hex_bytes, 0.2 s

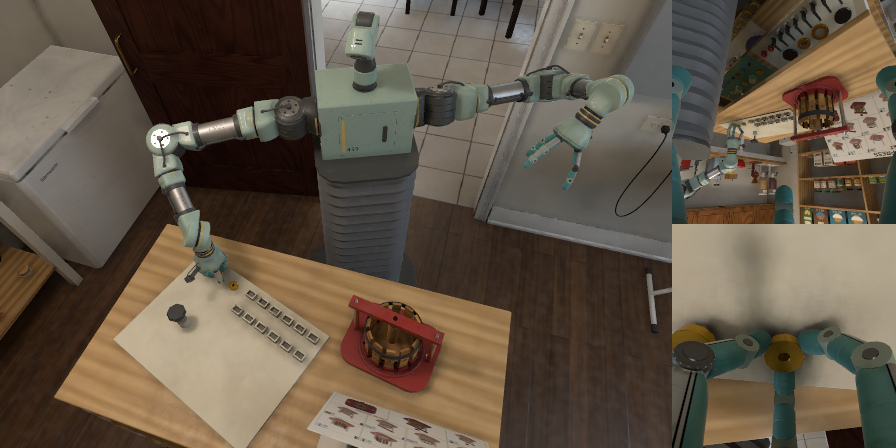R -439 1255 705, 0 100 0, -51 -1 86, 25, tips 0 -20 146, 18 10 146, -18 11 146. L 533 916 834, -52 82 -26, 76 29 -59, 142, tips 0 82 147, 71 -41 147, -71 -41 147. Base. Camera 1279, -3 81 58, 100 4 0

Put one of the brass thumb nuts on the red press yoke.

800800800800800800EE480080D7F7800800800800800800800800800800800800000800800800800800800800800800800800800
